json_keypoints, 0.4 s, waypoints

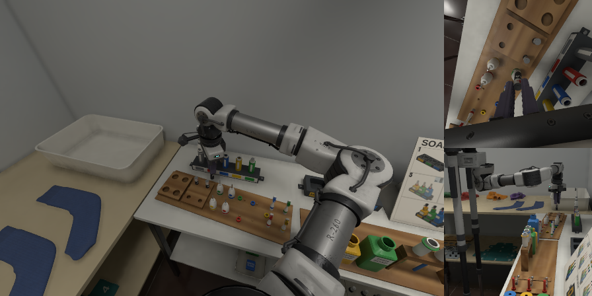R 688 137 948, 0 0 -100, 85 52 0, 12. Base. Camera 253 16 1426, 75 15 -65, 19 -98 0
{"arm": {"points": [688.6, 136.5, 1067.9, 674.5, 128.3, 947.9, 702.2, 145.2, 947.9]}, "base": [0.0, 0.0, 0.000]}

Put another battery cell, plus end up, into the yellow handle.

{"arm": {"points": [792.7, 64.8, 1096.7, 785.1, 58.9, 976.7, 802.6, 69.5, 976.8]}, "base": [-0.2, 0.0, 0.000]}
